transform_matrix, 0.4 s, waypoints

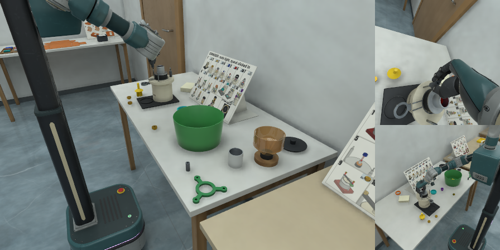R 458 261 969, 5 -4 -100, 63 78 1, 7, tips 15 35 124, 24 55 125, 6 58 126, -10 43 56, -22 42 51. Base. Camera 36 -1141 1333, 36 80 -48, 90 -43 -4
matrix: -0.774 0.631 0.054 0.458 0.630 0.776 -0.036 0.261 -0.065 0.006 -0.998 0.969; gripper: 0.007; thumb: 0.015 0.035 0.124; index: 0.024 0.055 0.125; middle: 0.006 0.058 0.126; ring: -0.010 0.043 0.056; little: -0.022 0.042 0.051
base: 0.000 0.000 0.000

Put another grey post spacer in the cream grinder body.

matrix: -0.774 0.630 0.054 0.458 0.629 0.776 -0.037 0.260 -0.065 0.005 -0.998 0.961; gripper: 0.000; thumb: 0.015 0.045 0.121; index: 0.023 0.050 0.124; middle: 0.005 0.052 0.123; ring: -0.011 0.044 0.056; little: -0.021 0.041 0.051
